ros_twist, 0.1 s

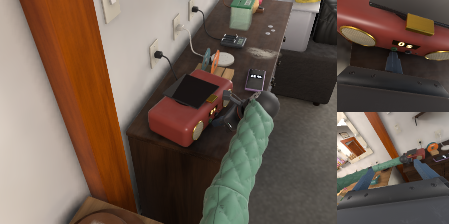R 575 -173 1205, 52 85 -7, 81 -52 -26, 110. L 959 268 836, 60 37 -71, 52 -85 0, 0. Camera 289 684 1594, 70 -25 -67, -38 -92 -4

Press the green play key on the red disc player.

right_twist: {linear: {x: 0.000, y: 0.000, z: 0.000}, angular: {x: 0.00, y: 0.00, z: 0.00}}
right_gripper: {position: 0.110}
left_twist: {linear: {x: 0.021, y: 0.013, z: 0.004}, angular: {x: 0.00, y: 0.00, z: 0.00}}
left_gripper: {position: 0.000}
